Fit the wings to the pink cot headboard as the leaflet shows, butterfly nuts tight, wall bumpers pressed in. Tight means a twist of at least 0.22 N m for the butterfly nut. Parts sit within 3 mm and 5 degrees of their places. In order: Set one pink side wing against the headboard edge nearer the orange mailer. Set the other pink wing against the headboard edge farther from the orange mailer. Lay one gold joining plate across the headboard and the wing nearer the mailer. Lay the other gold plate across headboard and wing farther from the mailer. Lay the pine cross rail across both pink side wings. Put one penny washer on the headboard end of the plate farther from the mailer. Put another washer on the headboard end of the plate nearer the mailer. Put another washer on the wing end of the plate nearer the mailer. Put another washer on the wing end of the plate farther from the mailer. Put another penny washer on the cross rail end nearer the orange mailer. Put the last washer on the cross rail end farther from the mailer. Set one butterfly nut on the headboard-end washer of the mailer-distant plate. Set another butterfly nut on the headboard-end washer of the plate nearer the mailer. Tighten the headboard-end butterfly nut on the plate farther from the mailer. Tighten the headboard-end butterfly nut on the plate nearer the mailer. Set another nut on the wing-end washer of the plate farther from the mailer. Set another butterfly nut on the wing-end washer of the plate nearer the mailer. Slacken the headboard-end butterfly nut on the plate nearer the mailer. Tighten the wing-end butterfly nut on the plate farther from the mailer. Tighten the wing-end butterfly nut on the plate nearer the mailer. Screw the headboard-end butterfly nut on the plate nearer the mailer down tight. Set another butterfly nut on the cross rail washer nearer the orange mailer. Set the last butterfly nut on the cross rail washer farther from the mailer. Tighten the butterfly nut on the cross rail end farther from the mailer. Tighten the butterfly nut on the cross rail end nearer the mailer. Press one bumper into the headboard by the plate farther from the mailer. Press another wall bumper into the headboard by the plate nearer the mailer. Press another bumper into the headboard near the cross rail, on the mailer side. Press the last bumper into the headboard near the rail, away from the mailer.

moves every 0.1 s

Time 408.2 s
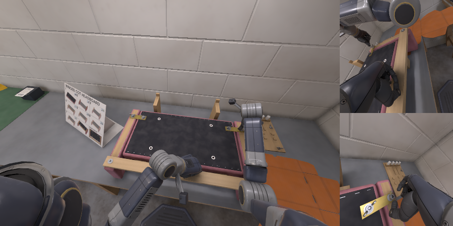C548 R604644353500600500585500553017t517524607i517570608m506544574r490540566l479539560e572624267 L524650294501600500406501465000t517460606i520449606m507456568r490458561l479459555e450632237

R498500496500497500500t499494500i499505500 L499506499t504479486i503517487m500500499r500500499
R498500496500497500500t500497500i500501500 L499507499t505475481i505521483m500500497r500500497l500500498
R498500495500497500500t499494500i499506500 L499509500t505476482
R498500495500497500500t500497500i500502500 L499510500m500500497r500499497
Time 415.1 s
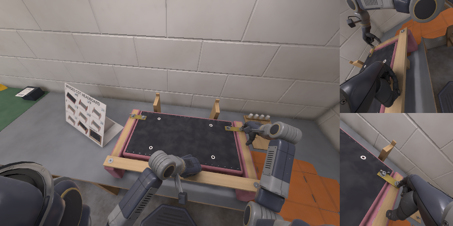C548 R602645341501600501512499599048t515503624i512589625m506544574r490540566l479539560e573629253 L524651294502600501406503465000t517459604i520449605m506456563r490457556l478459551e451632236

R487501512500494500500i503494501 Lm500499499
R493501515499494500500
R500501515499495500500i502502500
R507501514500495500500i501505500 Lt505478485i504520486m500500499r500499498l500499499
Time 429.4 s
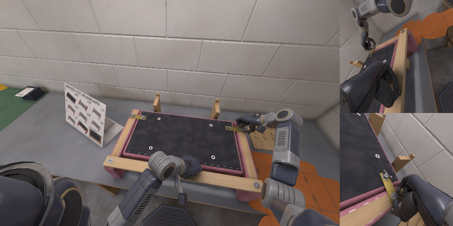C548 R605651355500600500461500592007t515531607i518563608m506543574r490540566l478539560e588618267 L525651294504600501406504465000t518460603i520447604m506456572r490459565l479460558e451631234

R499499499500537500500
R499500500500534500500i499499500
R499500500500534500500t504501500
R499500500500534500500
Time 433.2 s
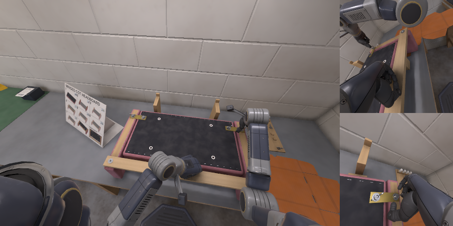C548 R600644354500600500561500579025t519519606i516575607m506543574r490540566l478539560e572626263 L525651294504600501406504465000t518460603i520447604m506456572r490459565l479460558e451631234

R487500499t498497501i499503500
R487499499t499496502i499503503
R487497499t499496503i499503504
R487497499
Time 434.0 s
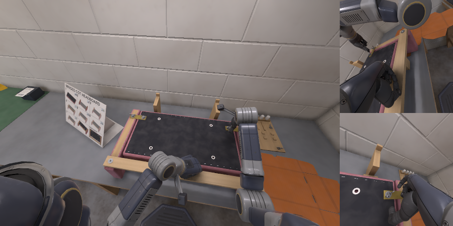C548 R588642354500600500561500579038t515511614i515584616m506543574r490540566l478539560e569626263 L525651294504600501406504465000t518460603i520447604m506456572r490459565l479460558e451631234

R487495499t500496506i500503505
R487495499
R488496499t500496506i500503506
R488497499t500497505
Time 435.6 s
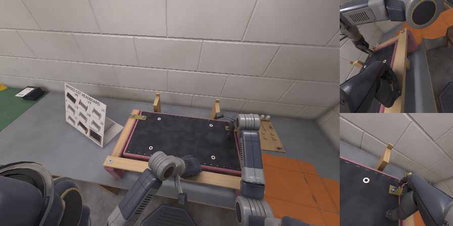C548 R586646350500600500544500590049t515503625i516591625m506543574r490540566l478539560e568629257 L525651293504600501406504465000t518460603i520447604m506456572r490459565l479460558e451631234

R510500483500484500500
R507500482500485500500
R502500483500485500500
R498500486500485500500i498491501
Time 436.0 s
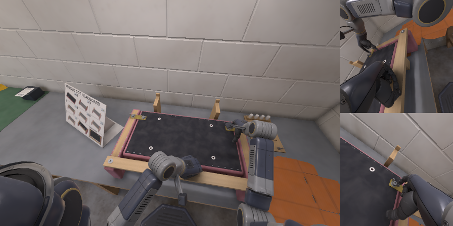C548 R588646344500600501521499598053t515503625i515600624m506543574r490540566l478539560e568630251 L525651293504600501406504465000t518460603i520447604m506456572r490459565l479460558e451631234

R493500491499485500500i498487502
R489500497499484500500i500485502
R487501503499484500500i502484502
R488501507499483501500i504484502
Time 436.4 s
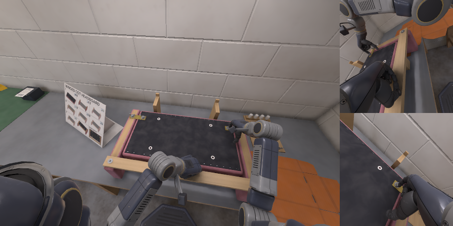C548 R586646344501600501502499600050t515503625i511595624m506543574r490540566l478539560e569630252 L524651293503600501406503465000t518460603i520447604m506456572r490459565l479460558e451631234

R490501510499482501500
R496502512499482500500i505486502
R506502513500483500500i503495500
R513500513500484501500i500506500e521488517
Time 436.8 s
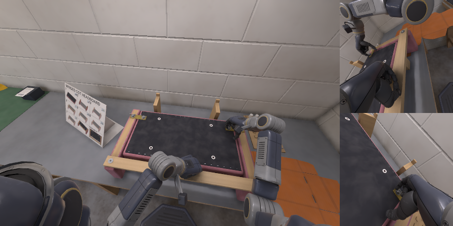C548 R587647350500600500473500596044t515503625i516581626m506543574r490540566l478539560e575627258 L525651294504600501406504465000t518460603i520446604m506456572r490459565l479460558e451631234

R518500509500484501500i499509499 Li499497504
R519499505500485500500 Lr500500499
R511499502500491500500 Lm500500499
hold
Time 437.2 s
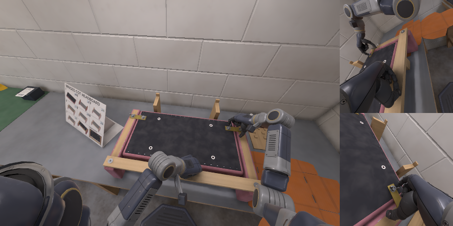C548 R593647352499600500457500590048t515503625i515590625m506543574r490540566l478539560e582622263 L525651294504600501406504465000t518460603i520447604m506456572r490459564l479460558e451631234

hold
R499499500
hold
R499494500t500502497i500498496 Lm500500501
R499485499t500504499i500497500
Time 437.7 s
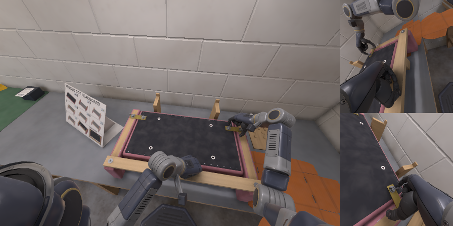C548 R593645352500600500457500590046t516505623i515589623m506543574r490540566l478539560e582622264 L525651294504600501406504465000t518460603i520447604m506456572r490459564l479460558e451631234

R499484500t500508500i500492501m500500498r500500498l500500499 Li499496504
R499492500t500512500i500487500m500500497r500500497l501500497 Lr500500501
R498498501i501488499m500500497r500500497
R498500502500501500500t500496495i500503492m500500502r500500502l500500501
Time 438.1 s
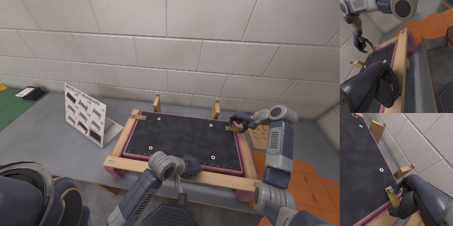C548 R592642353499600500457500590028t516516623i516576623m506543571r490540563l479539557e583621265 L525651294504600501406504465000t518460603i520447604m506456572r490459564l479460558e451631234

R497501502t500493493i500507492
R497502502500501500500t499493493i499506492
R497504502500502500500t500501491i500499492
R496505503t500505491i500496492
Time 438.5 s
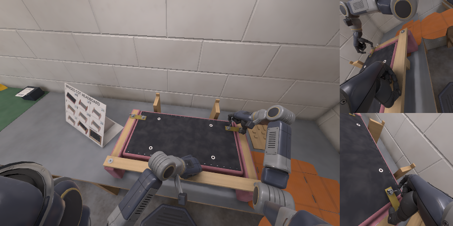C548 R591643354499600500459500591036t515511614i515581612m506543574r490540566l478539559e582621265 L525651294504600501406504465000t518460603i520447604m506456572r490459565l479460558e451631234

R496504503500501499500t501507492i501496494
R496503503t501506495i501496497
R496504503500502500500i501495499
R496505503t500503499
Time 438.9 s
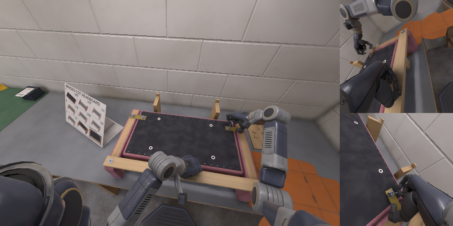C548 R590645355500600499461500592027t516518607i517575608m506543574r490540566l478539559e581622265 L525651294504600501406504465000t518460603i520447604m506456572r490459565l479460558e451631234

R496503503501502500500t500505499i500495500
R496502503i500496500
R496501504500502500500i501495500
R496500504t501502500i501496500
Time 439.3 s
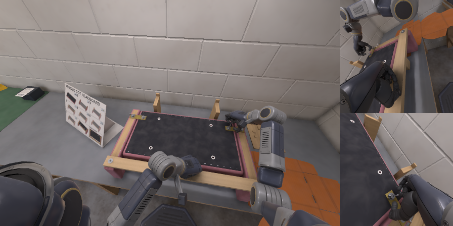C548 R588646357500600500464500593019t516522606i517570608m506543574r490540566l478539559e580622265 L525651294504600501406504465000t518460603i520447604m506456572r490459565l479460558e451631234

R497502503500501500500t501507500i500495500
R498508501t500499500i500497499r500500499
R499511499t500502499i501495498m500500498r500500498l501500498
R499510499t500502500i500496500m500501500r500501500l501500500
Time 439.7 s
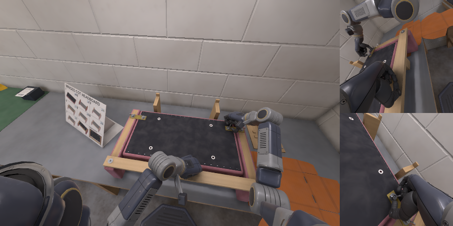C548 R588650358500600500464500593014t517525606i518565607m506543573r490540565l479539559e580622265 L525651294504600501406504465000t518460603i520447604m506456572r490459565l479460558e451631234

R500507500i500497501r500500501
Rt501504500m500500501r500500501
Rt501504500
R499499499t500501499i500498499
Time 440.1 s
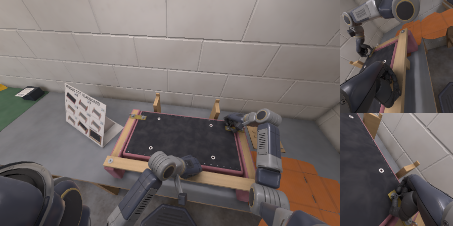C548 R588651358500600500464500593009t518529606i518563608m506544574r490540566l479539559e579623265 L525651294504600501406504465000t518460603i520447604m506456572r490459565l479460558e451631234

Rt500504498i501494497m500500498r500500498l500500498
R500500499500511500500t500500499i500498500m499500500r500500499l500499500
R500500499500529500500t501504499i501496499m500500499r500500498l500500499
R499500498500541500500t500500502i499503502m500500501r500500501l500500501
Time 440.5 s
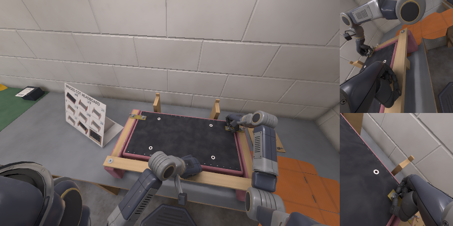C548 R588651358499600500493500600005t518532605i518560607m506543573r490540565l479539558e576625262 L525651293504600501406504465000t518460603i520447604m506456572r490459565l479460558e451631234

R499499498500545499500m500500501
R499500499499546499500i499504501
R499500499500546500500
R499500499500544500500
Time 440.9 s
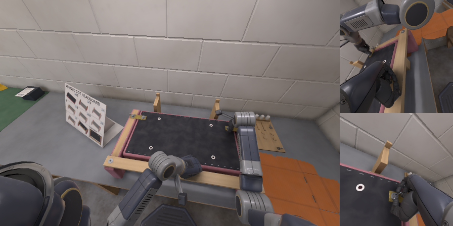C548 R588651357500600500558500581007t516532607i518563608m506543574r490540566l479539559e569627262 L525651294504600501406504465000t518460603i520446604m506456572r490459565l479460558e451632234

R499500500500540500500t502499500
R500500500500538500500
R499500500500537500500t503500500
R499500500499537500500t503500500
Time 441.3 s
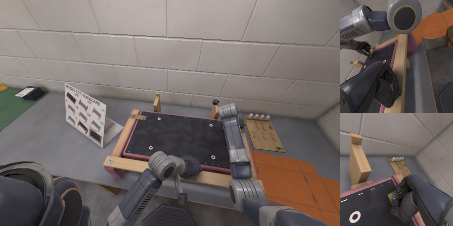C548 R588651357500600500593500536008t516531607i518564608m506543574r490540566l479539559e565624271 L525651294504600501406504465000t518460603i520446604m506456572r490459565l479460558e451632234

R499500500499537500500
R499500500500537500500t503500500
R499500500500537500500i500499500
R499500500499529500500t504501500
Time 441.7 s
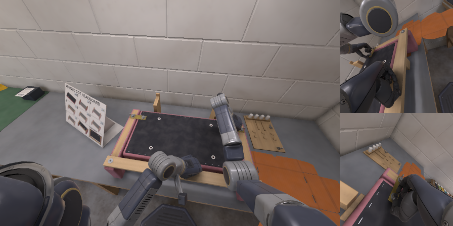C548 R588651357500600500598500482008t517530607i518564608m506543574r490540566l479539559e561615283 L525651294504600501406504465000t518460603i520446604m506456572r490459565l479460558e451631234

R500500500499514500500
hold
hold
hold
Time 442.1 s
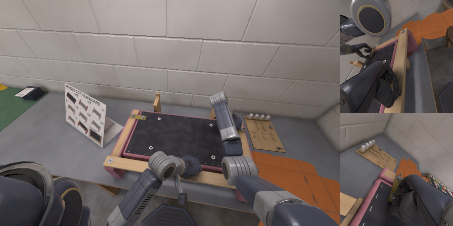C548 R587651357500600500597499475008t518530607i518563608m506543574r490540566l479539559e560613286 L525651294504600501406504465000t518460603i520446604m506456572r490459565l479460558e451631234

R500500501500514501500t503502500
R500500501500529501500t503502499
R500500501500534500500i500499500
R500500500500532500500
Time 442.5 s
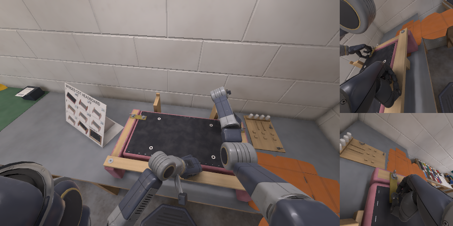C548 R587651357500600500583500444007t518531606i518563608m506543574r490540566l479539559e559603295 L525651294504600501406504465000t518460603i520446604m506456572r490459565l479460558e451631234

R500499500500520500500t503502499
hold
hold
Rt502503499i500498499
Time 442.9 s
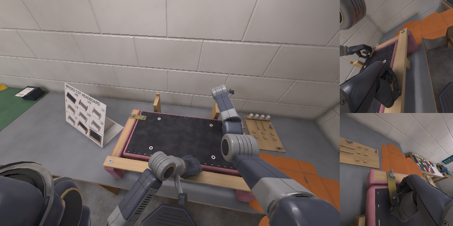C548 R587651357501600500572499430007t518531606i518563608m506543574r490540566l479539559e559597299 L525651293504600501406504465000t518460603i520446604m506456572r490459565l479460558e451631234

R501500499500499501500t502501500i499501499
R501499499500493501500t502500500
R501499499500484501500t502497500i499504499
R500496498500474500500t501494501i499505500
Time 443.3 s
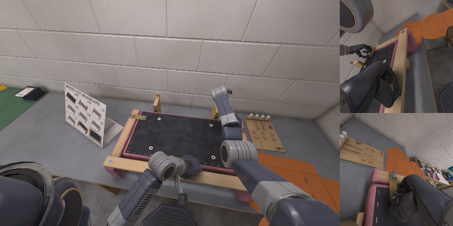C548 R587650357500600500583500444010t520529606i517566607m506543574r490540566l479539559e559602296 L525651293504600501406504465000t518460603i520446604m506456572r490459565l479460558e451631234

R500492498500466500500t500495500i500503500e508534472
R500488498500465500500t498496500i500503501
R500486499500465500500t498498499i500502500
R500490500500458500500t498499500
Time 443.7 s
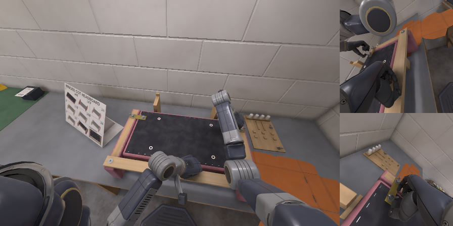C548 R588645357500600500600500497017t518525606i517569608m506543574r490540566l479539559e562615284 L525651293504600501406504465000t518460603i520446604m506456572r490459565l479460558e451631234

R500495501500450501500
R501497501500447501500
R501497500501446500500
R500498500501446500500
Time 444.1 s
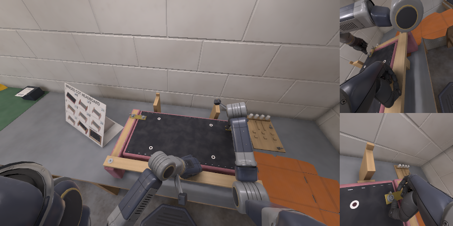C548 R588644357499600500571501571017t517524607i517570608m506543574r490540566l479539559e567624269 L525651294504600501406504465000t518460603i520446604m506456572r490459565l479460558e451631234

R500499501500446500500
R501499501500446500500e518500489
R501498501501450500500
R501498500501469501500
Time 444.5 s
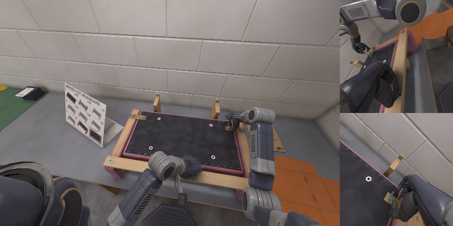C548 R588643358500600500503500600017t517524607i517570608m506543574r490540566l479539559e574625263 L525651294504600501406504465000t518460603i520446604m506456572r490459565l479460558e451631234

R501500500501489501500
R500500500
hold
R499500499499498500500t500502500i500497500
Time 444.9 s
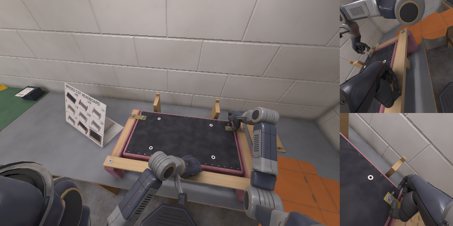C548 R588644358500600500498500600017t517524607i517570608m506543574r490540566l479539559e576625263 L525651294504600501406504465000t518460603i520446604m506456572r490459565l479460558e451631234

R499504499499485500500t500503499i500498499
R500508500499470500500t500503500i500497500
R500506500499463500500t500501500i500499500
R499501500500462500500t500503499i500496499m500500498r500500498l500500498
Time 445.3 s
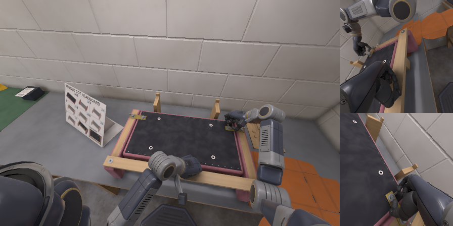C548 R588646358500600499455501589013t517527607i517567607m506543574r490540566l479539559e580621267 L525651294504600501406504465000t518460603i520446604m506456572r490459565l479460558e451631234

R499499500501462500500t500503500i500495501m500500501r500500501l500500501
R499499500501462501500t500503500i500496501m500500501r500500501l500500501
R498499500500462501500t500499500i500499500r500500501
R498500500500465500500t501504498i501496497m500500498r500500498l501500499
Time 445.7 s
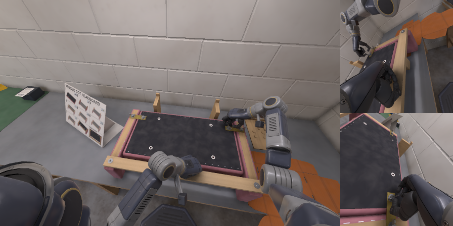C548 R587646358500600499413500549009t517529606i518563608m506543574r490540566l478539560e588611277 L525651294504600501406504465000t518460603i520446604m506456572r490459565l479460558e451631234

R498505500500478500500t500499500i500498499m500501500r500500499l501500500
R499511500t500502499i500495499m500500499r500500499l500500499
R500511499t500500501i500501501m500500501r500500501l500500501
R499509499t500503500i500498500l500500499
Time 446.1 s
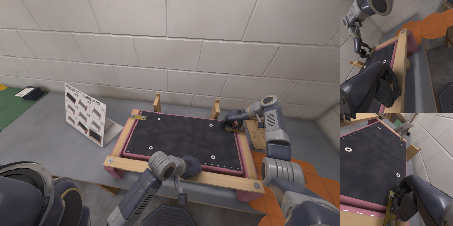C548 R587650358500600499407500538005t518531606i518561607m506543573r490540565l479539559e589607281 L525651293504600501406504465000t518460603i520446604m506456572r490459565l479460558e451631234

R499505500t500500501i500503501l500500501
hold
hold
hold
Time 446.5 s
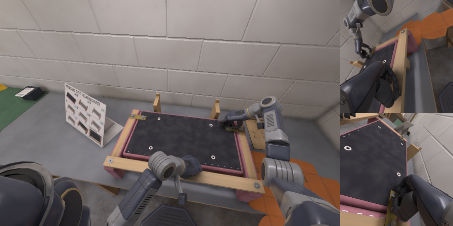C548 R587651358500600499408500538006t518532606i518563608m506543574r490540566l478539560e589607281 L525651293504600501406504465000t518460603i520446604m506456572r490459565l479460558e451631234

R500500499500515500500
R500500499500529499500
R499499498500534499500
R499499498501534500500
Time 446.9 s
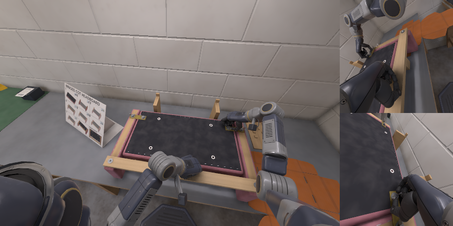C548 R587651358500600499427501568007t517531607i518563608m506543574r490540566l478539560e585615273 L525651293504600501406504465000t518460603i520446604m506456572r490459565l479460558e451631234

R498500498501534500500
R497500498500534500500
R497500499499534500500t503500499i499499500
R498500499499534500500
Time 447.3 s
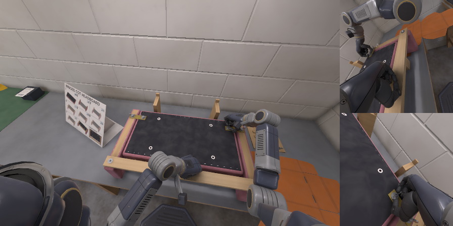C548 R588651357500600499471501596007t515531607i518563608m506543574r490540566l478539560e578624264 L525651293504600501406504465000t518460603i520447604m506456572r490459565l479460558e451631234

R498500499500534499500t504500499
R498500500500534499500
R498500500500535499500
R498500500500535499500t504501500
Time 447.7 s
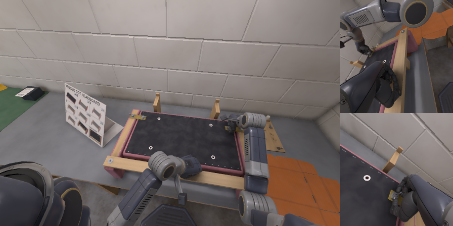C548 R588651357500600500530500596007t517531606i518563608m506543574r490540566l478539560e571627261 L525651294504600501406504465000t518460603i520447604m506456572r490459565l479460558e451631234

R498500500500534500500
R498500500500532500500
R498499500499520499500
hold
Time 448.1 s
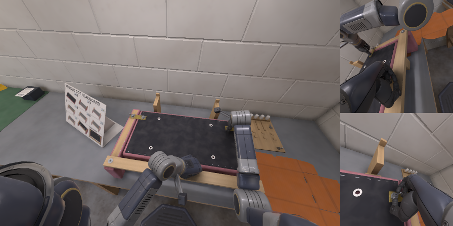C548 R588651357500600500562500579007t518531606i518563608m506543574r490540566l478539560e567627263 L525651294504600501406504465000t518460603i520447604m506456572r490459565l479460558e451631234

hold
R498500500500514500500e501497508
R498500500500529500500
R498500500499534499500
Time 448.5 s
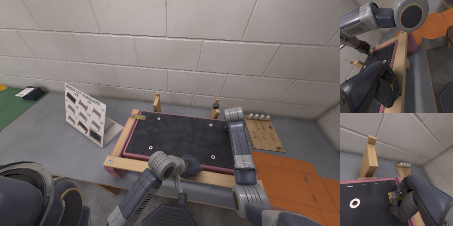C548 R588651357500600500582500558007t518531606i518563608m506543574r490540566l478539560e567626266 L525651294504600501406504465000t518460603i520447604m506456572r490459565l479460558e451632235

R499500500499534499500t502502500
R499500500500534500500
R499500500500534500500
R499500500499534500500i500499499
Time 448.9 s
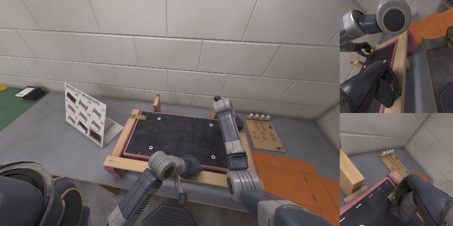C548 R588651357500600500600500510007t518531607i518563608m506543574r490540566l478539560e564620277 L525651294504600501406504465000t518460603i520446604m506456572r490459565l479460558e451632235

R500500500499535500500t502502499
R500500500499535499500
R500500500499532499500
R500499499499520500500
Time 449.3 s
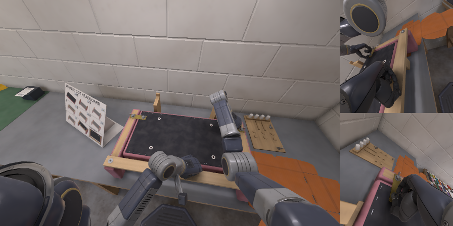C548 R588651357500600500593500463007t517531607i518563608m506543574r490540566l478539560e560610289 L525651293504600501406504465000t518460603i520446604m506456572r490459565l479460558e451632234

R500499499t502503499
Ri500498500
hold
R500500499500502500500
R500500499500511500500
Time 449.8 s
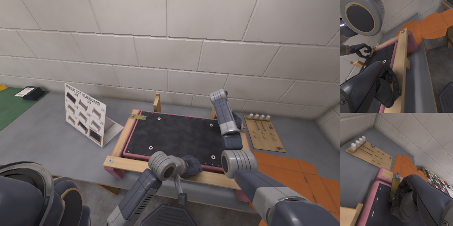C548 R587651357500600499591500460007t517530607i518563608m506543574r490540566l478539560e560608291 L525651293504600501406504465000t518460603i520446604m506456572r490459565l479460558e451631234

R500500499500520500500t503504499
R500500499500524500500
R500501498500523500500t507504498
R500501498500515500500t508505498
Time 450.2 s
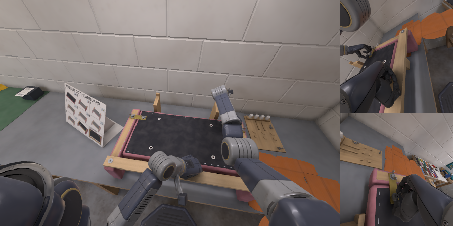C548 R588650357500600500575500433008t511530607i519563608m506543574r490540566l478539560e559598298 L525651293504600501406504465000t518460603i520446604m506456572r490459565l479460558e451631234

Ri499497499
R499501497t513505498
Rt514505497
R499501497499499500500t515504497i498499498
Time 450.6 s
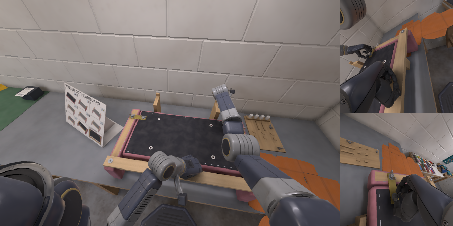C548 R588650357500600500572500431008t510530607i519563608m506543574r490540566l478539560e559597299 L525651293504600501406504465000t518460603i520446604m506456572r490459565l479460558e451631234

R500501497499489500500t516504497
R500500496500476500500t517501497i497502498
R500499496500465500500t517499498i497503499
R501496496500459500500i497504499
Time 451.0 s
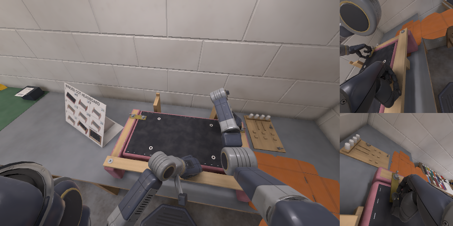C548 R587651356500600499592500460008t518530606i518564606m506543574r490540566l478539560e559609290 L525651293504600501406504465000t518460603i520446604m506456572r490459565l479460558e451631234

R501488498500465500500t512496498i497506500
R501482501500472500500t507496498i498503500
R501485502500465500500t501497499i499501501e513515478
R500492501500454500500t495497502i500500501e516520468
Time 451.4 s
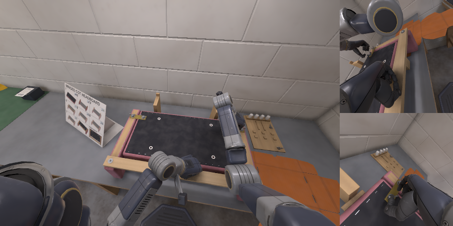C548 R588645357500600499599500512016t529525604i517570607m506543574r490540566l478539560e564618279 L525651293504600501406504465000t518460603i520446604m506456572r490459565l479460558e451631234

R500496500500449500500t491498503
R500497500500449501500t491499502
R500498500500449501500t493500501
R500499501501448500500
